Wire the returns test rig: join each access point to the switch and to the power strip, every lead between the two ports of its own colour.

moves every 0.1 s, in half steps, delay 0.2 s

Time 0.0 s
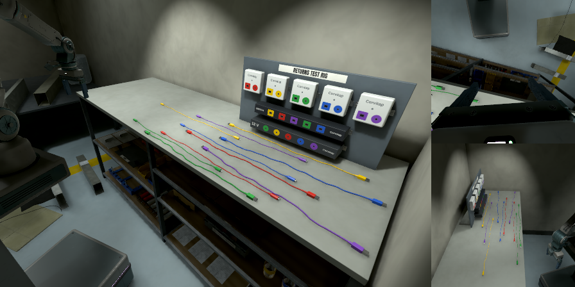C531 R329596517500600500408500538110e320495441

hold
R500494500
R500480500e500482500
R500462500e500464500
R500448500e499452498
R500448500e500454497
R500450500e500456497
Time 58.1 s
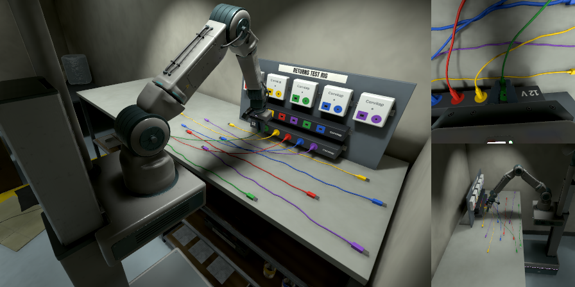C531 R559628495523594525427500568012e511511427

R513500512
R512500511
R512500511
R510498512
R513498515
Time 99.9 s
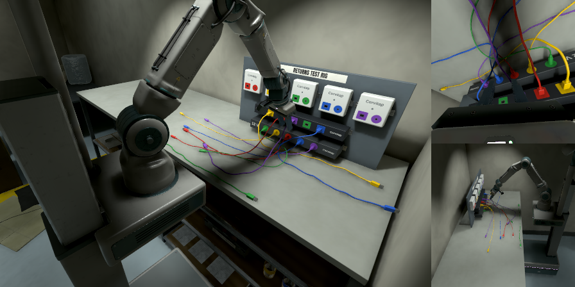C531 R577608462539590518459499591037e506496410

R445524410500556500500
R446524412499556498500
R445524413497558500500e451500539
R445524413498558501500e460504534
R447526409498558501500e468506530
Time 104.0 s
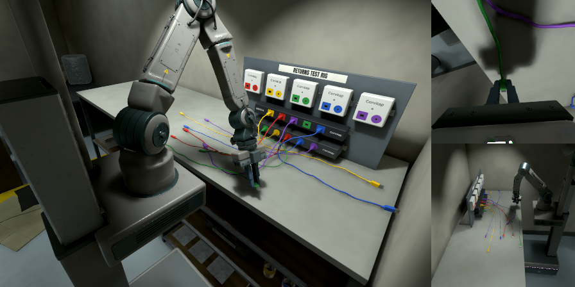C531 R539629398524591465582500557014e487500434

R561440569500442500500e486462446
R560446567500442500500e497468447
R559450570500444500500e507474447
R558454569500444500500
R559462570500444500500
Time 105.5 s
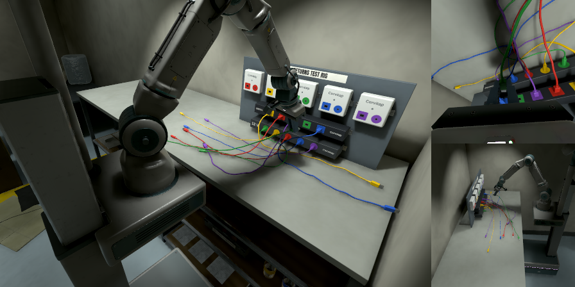C531 R583603450536591521450500586014e505492400

R552530561502466499500
R536530543500482500500
R521520522
R508508509
hold
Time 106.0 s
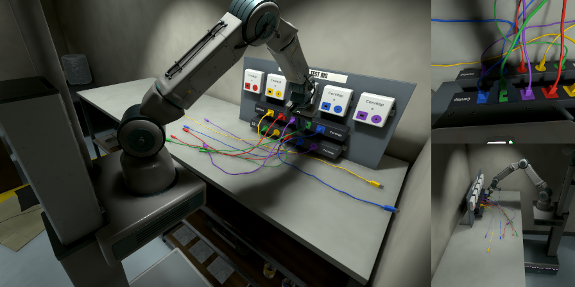C531 R595608464528591531427500568014e523506396

hold
hold
R508498509
R514496517
R518498521
R515500518
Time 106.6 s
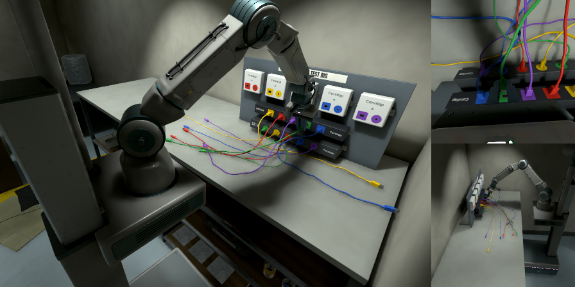C531 R596609465529591531427500568014e525508398

R514500514
R513500512
R512500511
R512500514
R513498515
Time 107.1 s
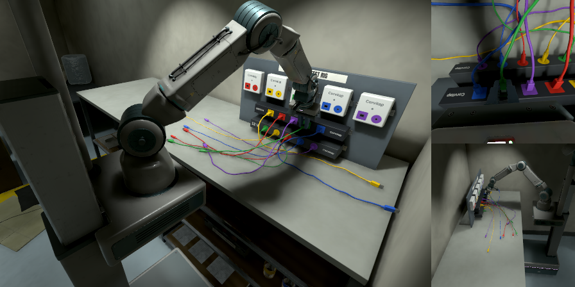C531 R600609470529591531427500568014e527511400

R516498516
R517500517
R518500519
R516500516
hold
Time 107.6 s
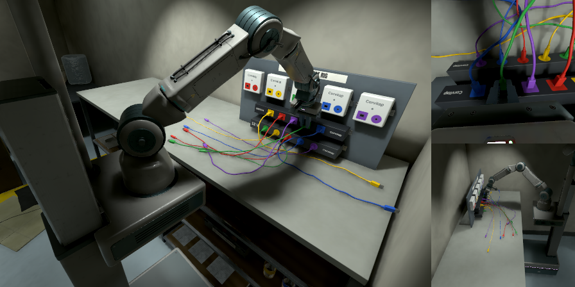C531 R602609472528591530427500568014e528514402

hold
R509500508
R504500505
R500498500
R497498497
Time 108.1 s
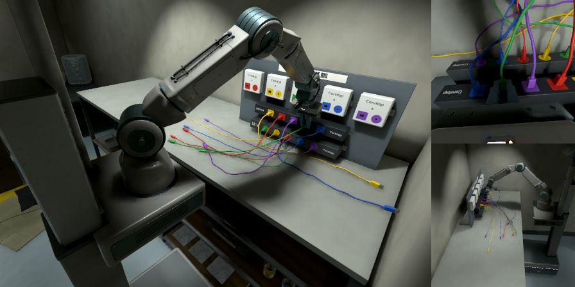C531 R602609472527591530427500568014e529514403

hold
hold
R496498498500500500512
hold
hold
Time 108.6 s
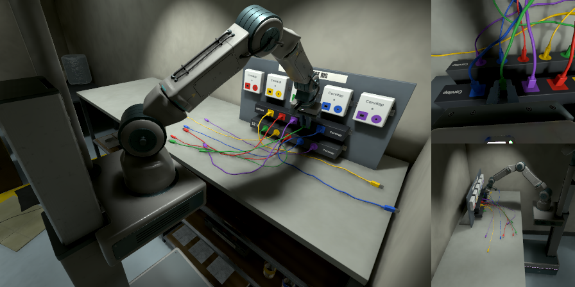C531 R602609472529591531427500568014e528513402

hold
R499498498
R490484495500498500500
R474470494500492500500
R434474496500478500500
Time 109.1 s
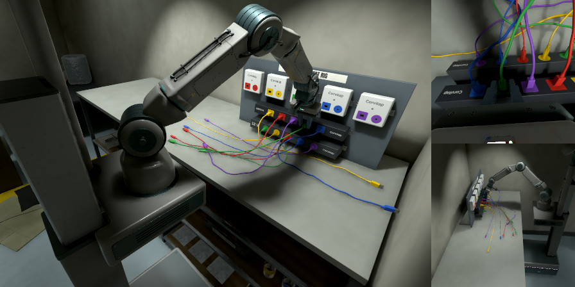C531 R601608472529591531427500568026e527512402

R389490502500464500500
R366508509500454500500
R361516513500452500500e482472460
R363524514501450502500e489482465
R361524513501450502500e491486471
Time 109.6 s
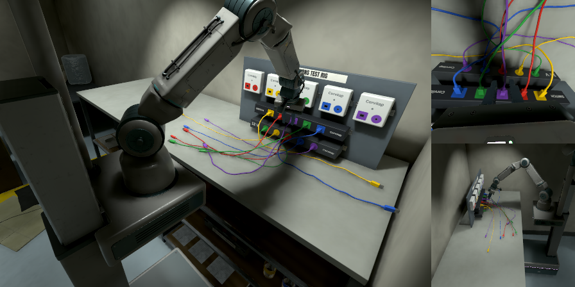C531 R579605471521591537412501547026e521503395

R360522514500450503500e493490480
R360522514498450501500e497494487
R363522514500450500500
R363522514501450502500
R363522514501450502500
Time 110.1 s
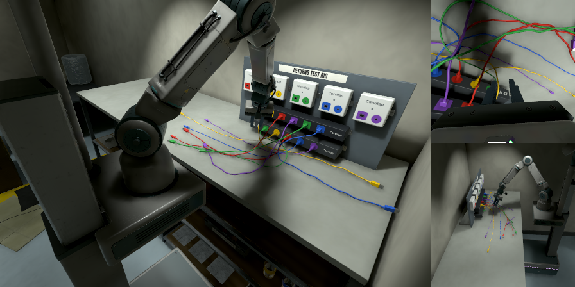C531 R544611474503591542400501507026e519499389

R363522514498450501500
R360522514500452500500
R363522514500452500500
R361522513501452502500
R364522513500450503500
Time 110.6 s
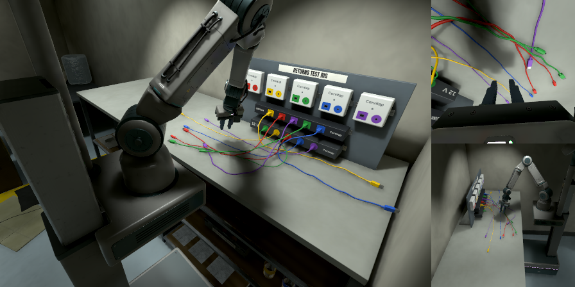C531 R510617477486591540406501465026e518499393

R364524513498450501500
R364522513500450500500
R364522513500452500500
R366522511500454500500
R377526510500456500500
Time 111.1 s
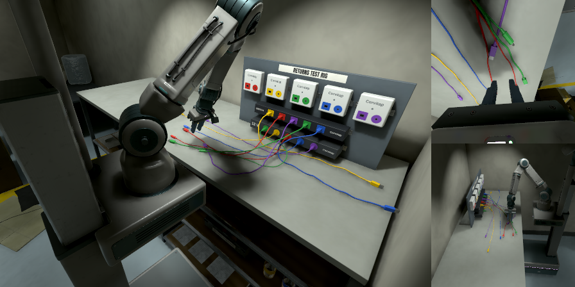C531 R476623480471591530429500429026e515502408

R393530509498462501500
R433534507500476503500
R469532503501488502500
R493522498
R499508498
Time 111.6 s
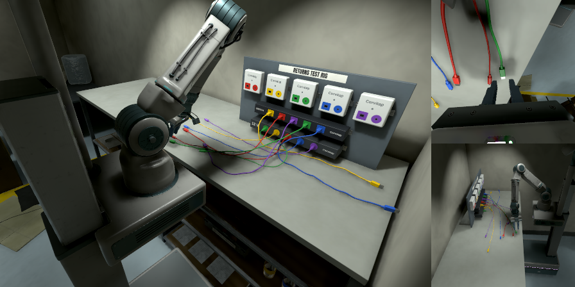C531 R451630482462591519454500411026e509508427

hold
hold
R501516504
R501534507499500498500
R500540506
R500532503
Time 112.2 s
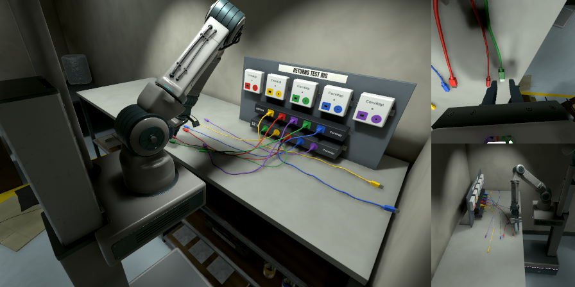C531 R450633482462591519455500411026e508510430

R500522500
R502516499
R500510500
hold
hold
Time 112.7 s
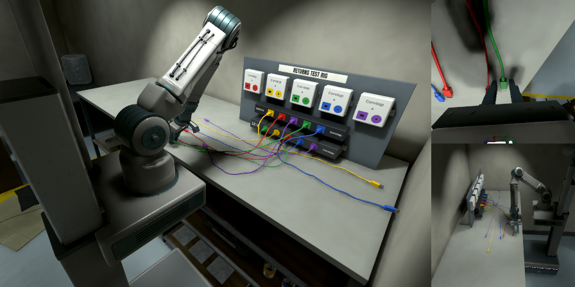C531 R450640483463591519455500411026e506514436

R502506499498500501474
hold
hold
hold
R502494496499502498500
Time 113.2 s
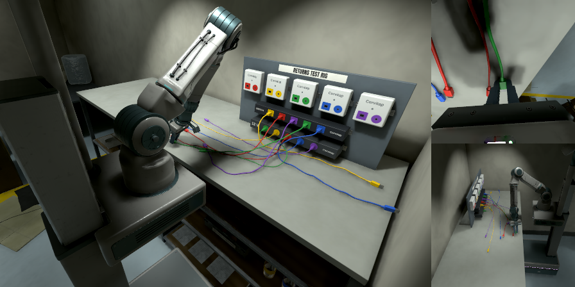C531 R451640484462591519455500411014e507514436

R509472495499506498500
R537450497500516500500
R581438497500534500500
R617440496501548502500
R630444495500552500500
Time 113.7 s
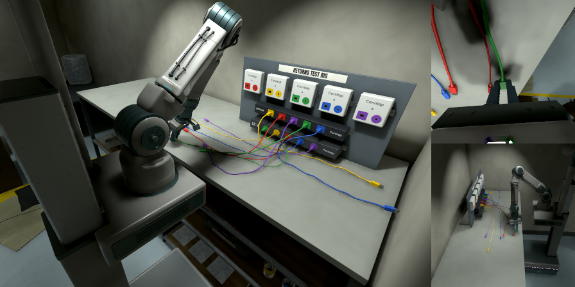C531 R453635483464591521451500413014e507510431

R631448494500554500500
R632448495500554500500
R633448493500556500500
R633448493500554500500
R633448493500556500500
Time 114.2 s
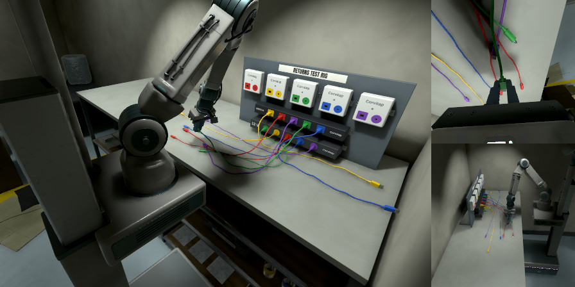C531 R484621482476591534418500442014e513500407

R633446493500556500500
R633446493499556498500
R633448493499554498500
R633448493499554498500
R634448494500554500500
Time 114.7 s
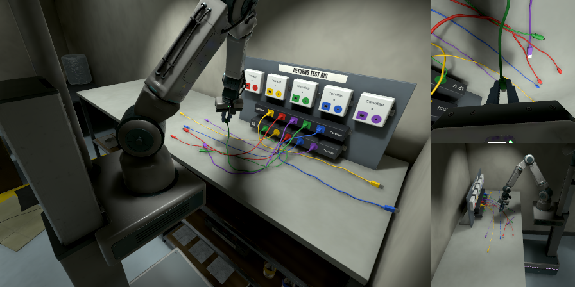C531 R517608480494591541401500487014e510494393

R632448495500556500500
R634448497500554497500
R634448497500554497500e500506521
R634450497499554498500
R629458501500550500500
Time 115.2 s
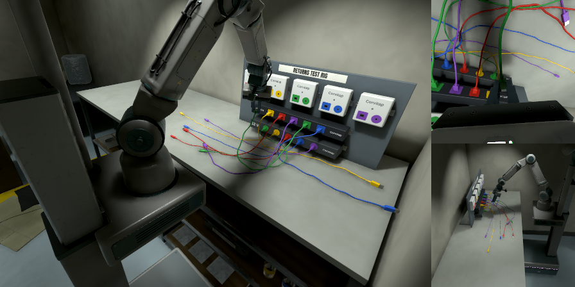C531 R550595479513591539406499533014e507491394

R620466511499542498500
R594482518500530497500
R562498524500516497500
R530506520
R509506511
